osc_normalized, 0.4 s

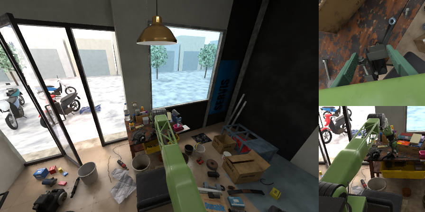R 1160 -240 81, 19 -22 -96, -76 -65 0, 77. Base. Camera 24 161 1019, 84 -34 -43, -37 -93 0

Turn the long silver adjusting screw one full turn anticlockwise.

[0.010, -0.017, -0.079, 0.000, 0.000, 0.000, -0.37, 0.000, 0.000, 0.000]
